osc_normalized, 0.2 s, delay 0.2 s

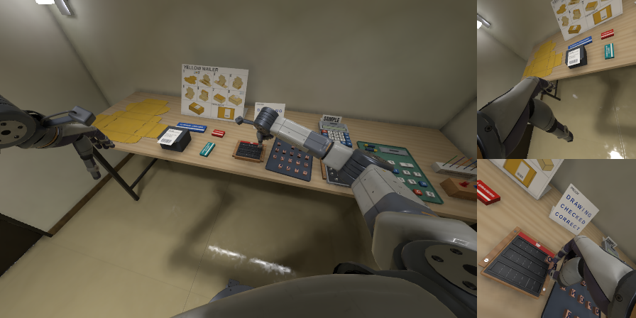R 659 -278 68, -1 0 -100, 87 -50 -1, 5, tips 15 32 124, 17 59 125, 7 44 68, -10 40 60, -21 40 54. L 518 260 257, 0 0 -100, -100 0 0, 96, tips 15 12 123, 21 -106 124, 4 -106 125, -13 -107 122, -28 -104 102. Base. Camera 128 -21 574, 66 -18 -73, -26 -96 0

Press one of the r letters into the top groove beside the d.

[0.028, 0.007, -0.017, 0.000, 0.000, 0.000, 1.00, 0.000, 0.000, 0.000, 0.000, 0.000, 0.000, 0.000, 0.000, -0.010, 0.000, 0.002, -0.006, -0.002, 0.005, -0.007, 0.000, 0.000, 0.000, 0.000, 0.000, 0.000, -1.00, 0.000, 0.000, 0.000, 0.000, 0.000, 0.000, 0.000, 0.000, 0.000, 0.000, 0.000, 0.000, 0.000, 0.000, 0.000, 0.000, 0.000, 0.000]
